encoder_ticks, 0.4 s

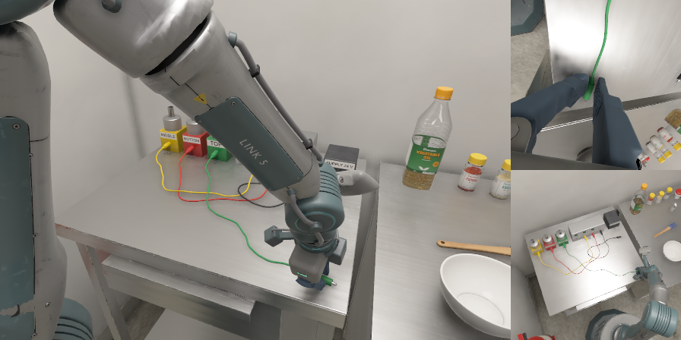R joints 62 7 135 33 22 27, 278 -361 18, 33 -19 -92, 82 -43 38, 14. Torso joints 95. Base. Camera -136 -248 481, 86 2 -50, 2 -100 0
2757,2131,3579,2426,2301,2350,14,95,0,0,2048

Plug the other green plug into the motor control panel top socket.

2757,2142,3580,2445,2289,2330,14,95,0,0,2048
